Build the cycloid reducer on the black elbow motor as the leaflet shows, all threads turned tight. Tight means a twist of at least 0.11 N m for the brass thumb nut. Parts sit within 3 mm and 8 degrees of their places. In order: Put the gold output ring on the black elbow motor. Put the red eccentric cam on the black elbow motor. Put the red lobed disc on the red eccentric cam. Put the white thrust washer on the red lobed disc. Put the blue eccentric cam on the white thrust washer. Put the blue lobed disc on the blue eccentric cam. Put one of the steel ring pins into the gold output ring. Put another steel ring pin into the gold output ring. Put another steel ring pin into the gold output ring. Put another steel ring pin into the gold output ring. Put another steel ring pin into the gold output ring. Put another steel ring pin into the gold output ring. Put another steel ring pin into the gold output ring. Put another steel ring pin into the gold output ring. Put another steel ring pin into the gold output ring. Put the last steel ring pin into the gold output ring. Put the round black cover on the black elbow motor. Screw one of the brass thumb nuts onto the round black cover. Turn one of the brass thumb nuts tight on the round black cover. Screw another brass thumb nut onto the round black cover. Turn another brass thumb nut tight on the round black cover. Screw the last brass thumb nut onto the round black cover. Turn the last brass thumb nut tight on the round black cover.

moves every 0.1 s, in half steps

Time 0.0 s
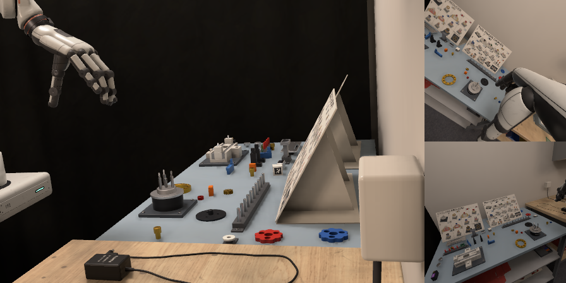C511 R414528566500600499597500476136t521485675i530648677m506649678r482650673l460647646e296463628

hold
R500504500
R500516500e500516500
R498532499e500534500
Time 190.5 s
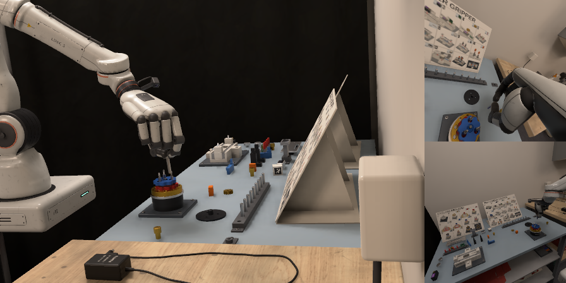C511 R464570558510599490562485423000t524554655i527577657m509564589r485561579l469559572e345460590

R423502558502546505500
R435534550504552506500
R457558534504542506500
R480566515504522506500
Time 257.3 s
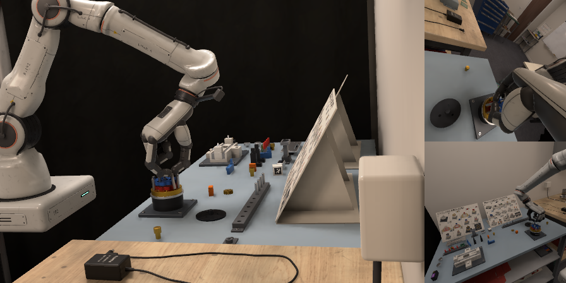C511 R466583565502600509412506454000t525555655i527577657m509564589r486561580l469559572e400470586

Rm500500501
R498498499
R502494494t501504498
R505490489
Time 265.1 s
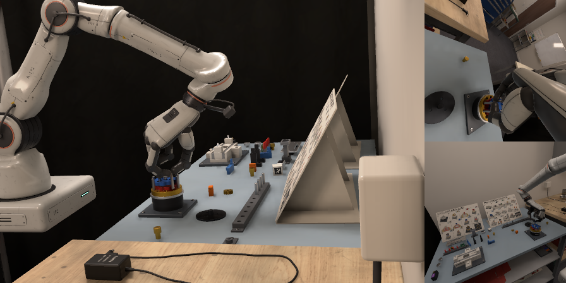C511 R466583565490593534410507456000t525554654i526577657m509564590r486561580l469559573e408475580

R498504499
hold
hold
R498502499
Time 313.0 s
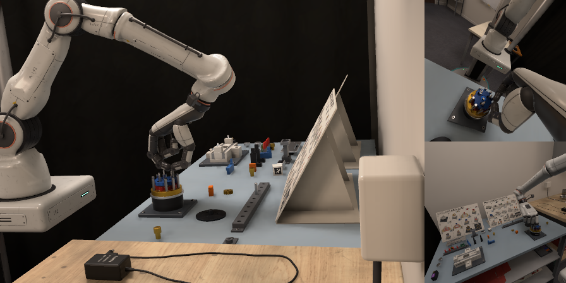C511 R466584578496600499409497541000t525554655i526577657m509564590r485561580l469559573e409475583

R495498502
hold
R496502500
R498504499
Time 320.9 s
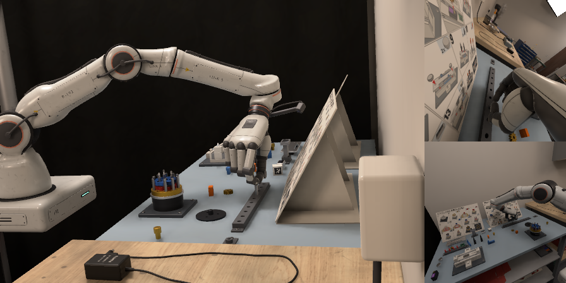C511 R521597575495599490451488413000t525554654i527577657m509562598r486557588l470556579e437509600

R499482497m500500496r500501496l501501497
R496480498m500500496r500501496l500501497
R496470498500502500500m500500496r500501496l500501497
R496458498500508500500m500501496l500501497
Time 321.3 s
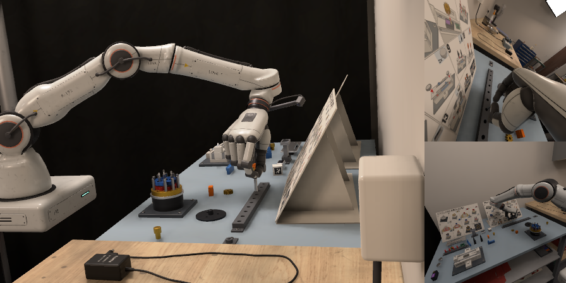C511 R521592575495599490450488414000t524554654i526577656m509562593r486558583l470558576e437507600

R489448495500520500500r499501497
R477446492500536500500t501505498i501495498m500501497r499502498l500501498
R455450489500550500500t501506497i501495497m500501498r499502498
R424462485501562503500t501507497i501494497r500502498l500501498
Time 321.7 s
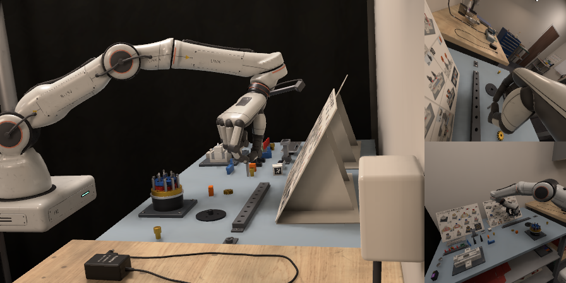C511 R514581574493599491427489432000t524554655i526577657m509563590r486560581l469559573e437508598

R403470478501568503500t501508496i501493496m500501499r500502498
R395474477501570503500t501509496i502492496
R390476477503570503500
R388476476502568505500
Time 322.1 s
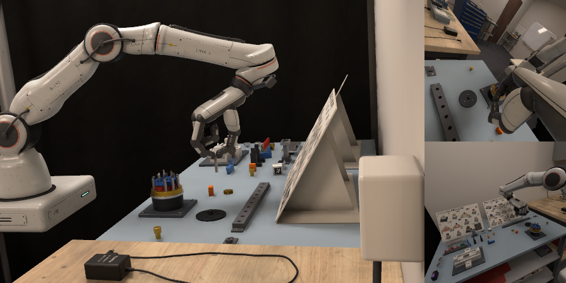C511 R493575569491600497403491478000t524554655i527577657m509564589r486561579l469559572e430495589

R388476476502568505500i501492495
R388476478502570505500
R389476479503570503500
R391478480503570503500
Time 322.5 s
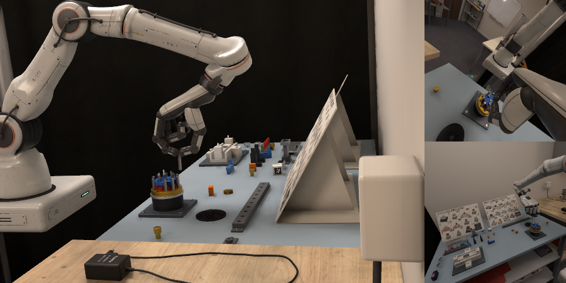C511 R469571565491600502405491528000t524554655i526577657m509564589r486561579l469559572e415480580

R404496481503570503500
R425526483503574503500
R452550490503560503500
R478560495504532502500
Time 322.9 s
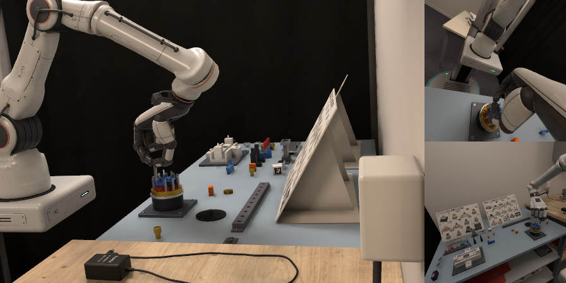C511 R456578563492599507428489568000t524554655i526577657m509564589r486561579l469559572e402473573

R494546499502510501500
R497520501
hold
Rt501508496i501493496
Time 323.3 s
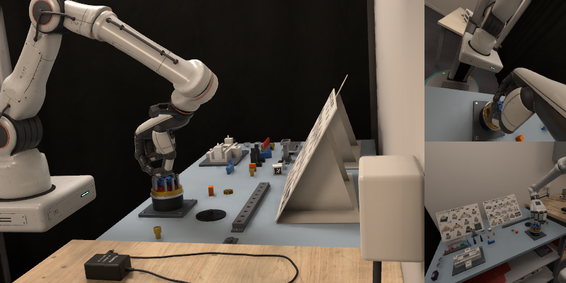C511 R456582563492599508429489569000t524554655i526577657m509564589r486561579l469559572e404474572

R498498499501500498500t501505498i501495498
R499500502502500496500t501504498i501496498
R498502504501500492500l500500501
R498502506501500492500t500504498m500500501r500500501
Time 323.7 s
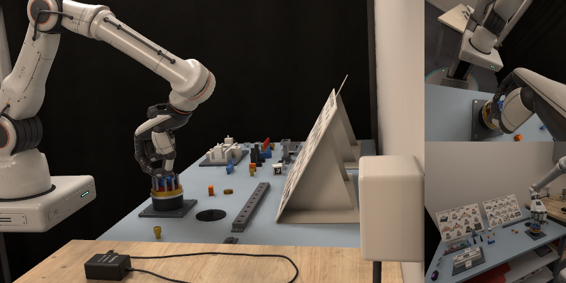C511 R456583563495600509429491569000t524554655i527577657m509564589r486561579l469559572e403473572

R498502504
R499504502
R499504502501500498500
R497504501
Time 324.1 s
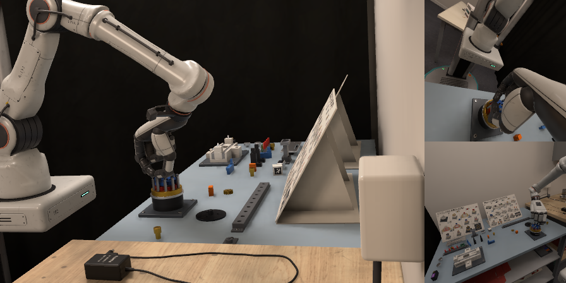C511 R457584564497600509429491569000t524554655i527577657m509564590r486561580l468559573e402473572

R498504499
hold
hold
hold
R497502501
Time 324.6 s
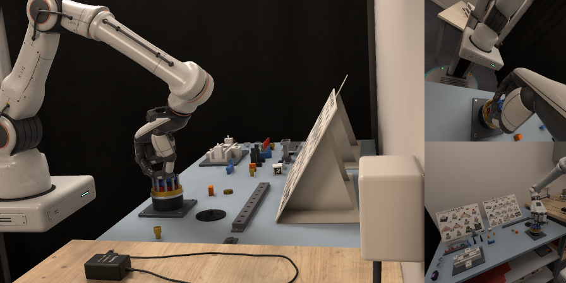C511 R457585564497600509429491569000t524554655i527577657m509564590r486561580l468559573e403473572

R497504501
R498504499
R498502499
hold
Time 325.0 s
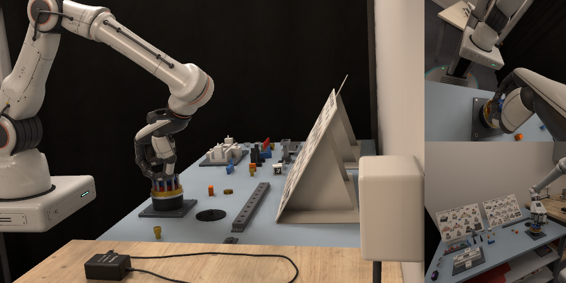C511 R457586564497600509429491569000t524554655i527577657m509564590r486561580l468559573e403473572

hold
Rt500503498i500497498
Rt500501499i500499499
Rt500499500i500501500
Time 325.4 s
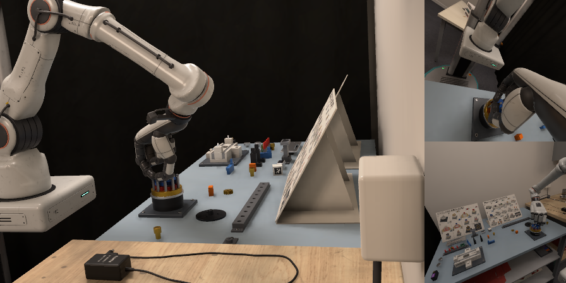C511 R457586564497600509429491569000t524553655i526577657m509564590r486561580l468559573e403473572

Rt500499500i500502500
Rt500497500i500502500
Rt500494500i499508500m500498504r500499502l501498503
Ri499508500m500500506r500497508l500499505
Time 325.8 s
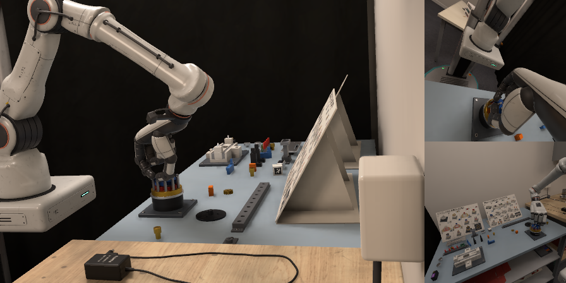C511 R457586564497600509429491569002t524549655i526582657m509563592r486560582l469558574e403473572

Rm500498511r500499506l501497507
Rm500499510r500499504l500499505
Rm499499508r500500503
Rl501500502
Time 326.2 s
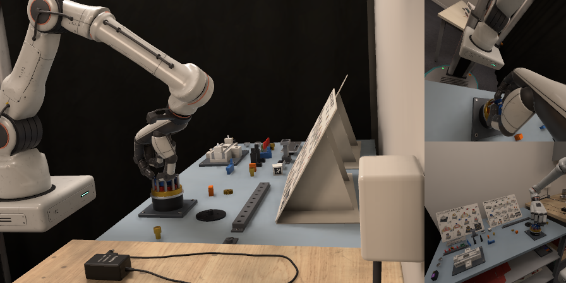C511 R457586564497600509429491569006t524547655i525586657m509562604r486559588l469557580e403473572

R497496501m500500502r500500503l501500502
R497492501r500500503l501500502
R498488499m500500501l500500502
R498488499r500499502
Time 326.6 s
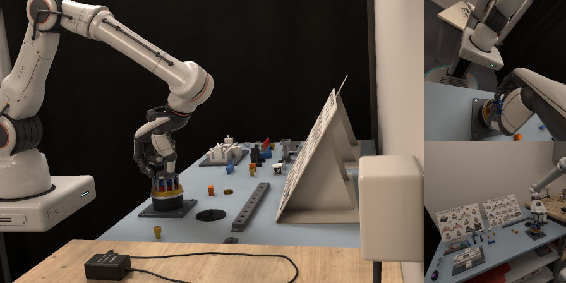C511 R457584564497600509429491569005t524547655i525587657m509561605r486558592l469556583e403473572

R498486499r500499502l501499501
R498482499l501499501
R498470499
R497462501
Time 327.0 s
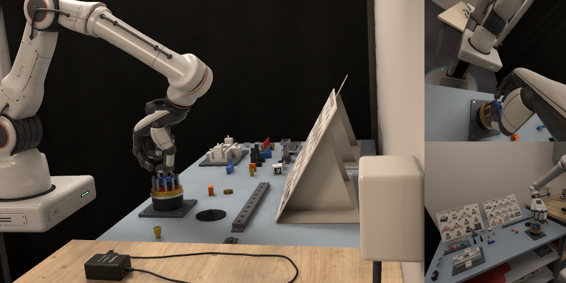C511 R457579564497600509428492569005t524547655i525587657m509561605r486557593l470555584e401472573

R497460501
R497464501
R498476499
hold
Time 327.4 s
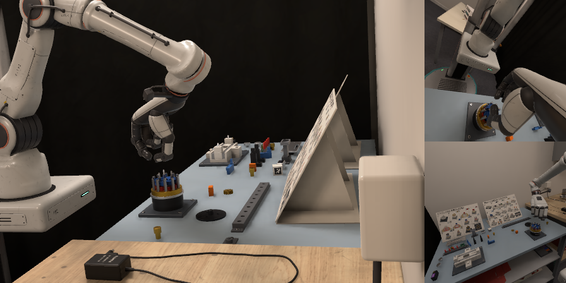C511 R456573564497600509428492569005t524547655i525587657m509561605r486557593l470555584e398470574

R498500499499500502500
hold
R497496501
R500476500500496500500
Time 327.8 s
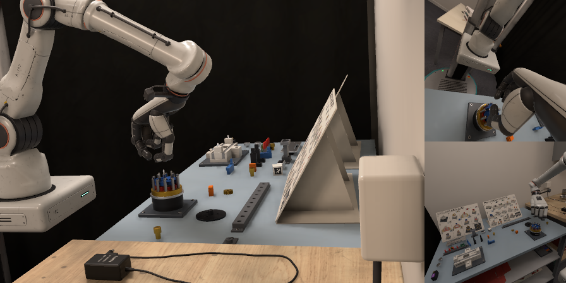C511 R456572564496600509428491569005t524547655i525587657m509562605r486557593l470555584e398470574

R506460501498490499500
R533478499496476498500
R563510496496462498500
R579538494496460500500
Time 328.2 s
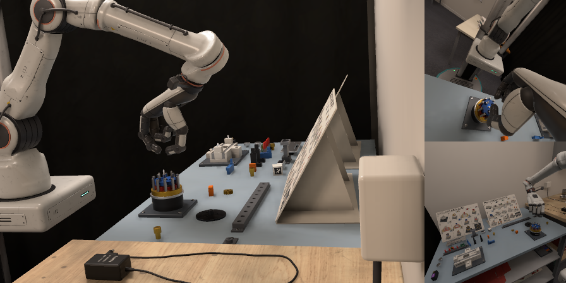C511 R466570563496600506415493553005t524547655i525587657m509562605r486557593l470555584e404473575

R579550493494464498500
R573556492493466495500
R563558494493466495500
R542556498495472496500
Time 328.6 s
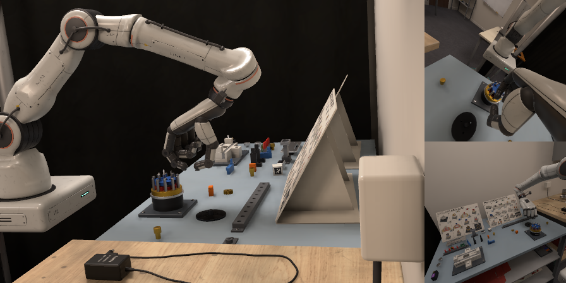C511 R481582561496600502405495530005t524547655i525587657m509562605r486557593l470555584e420486576

R520550498498480495500
R505528498498490495500
hold
R498498499
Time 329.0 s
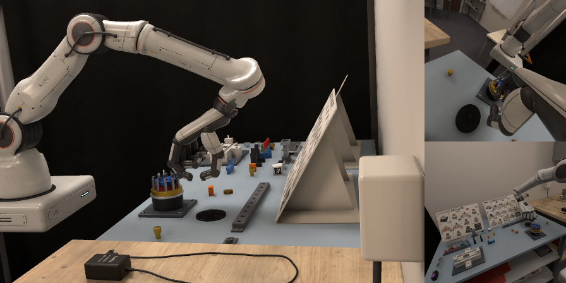C511 R483587561497600500403497524005t524547655i525587657m509562605r486557593l470555584e423489577

hold
R500500496
R508508486
R518520473
